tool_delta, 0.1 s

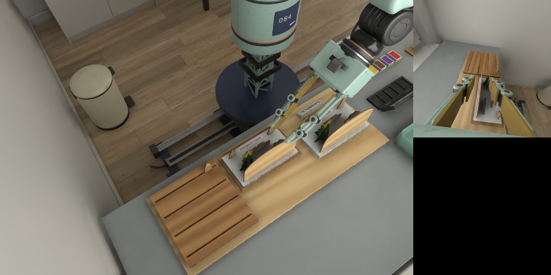R 156 742 457, -62 67 -40, -54 0 84, 46. Camera 965, -7 86 51, 100 8 0

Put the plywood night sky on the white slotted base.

R526500456499500501538
